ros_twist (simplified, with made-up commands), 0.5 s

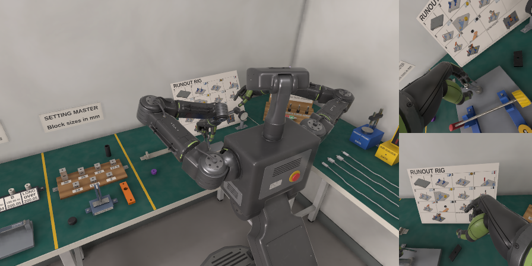R 501 -228 201, 17 62 -76, 96 -27 0, 33, tips 15 14 124, 15 80 126, 6 43 74, -10 40 66, -21 39 59. L 407 2 110, 0 0 -100, -100 0 0, 22, tips 15 -28 124, 24 -66 125, 7 -65 125, -10 -40 66, -21 -39 59. Base. Camera -510 584 882, 71 -41 -57, -49 -87 2

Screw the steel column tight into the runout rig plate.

right_twist: {linear: {x: 0.000, y: -0.001, z: 0.000}, angular: {x: 0.00, y: 0.00, z: 0.00}}
right_gripper: {position: 0.033}
right_thumb: {thumb_x: 0.000, thumb_y: 0.000, thumb_z: 0.000}
right_index: {index_x: 0.000, index_y: 0.000, index_z: 0.000}
right_middle: {middle_x: 0.000, middle_y: 0.000, middle_z: 0.000}
right_ring: {ring_x: 0.000, ring_y: 0.000, ring_z: 0.000}
right_little: {little_x: 0.000, little_y: 0.000, little_z: 0.000}
left_twist: {linear: {x: 0.000, y: -0.001, z: 0.000}, angular: {x: 0.00, y: 0.00, z: 0.00}}
left_gripper: {position: 0.007}
left_thumb: {thumb_x: 0.000, thumb_y: -0.017, thumb_z: 0.001}
left_index: {index_x: -0.001, index_y: 0.017, index_z: 0.000}
left_middle: {middle_x: 0.000, middle_y: 0.017, middle_z: 0.000}
left_ring: {ring_x: 0.000, ring_y: 0.000, ring_z: 0.000}
left_little: {little_x: 0.000, little_y: 0.000, little_z: 0.000}
cmd_vel: {linear: {x: 0.000, y: 0.000}, angular: {z: 0.000}}
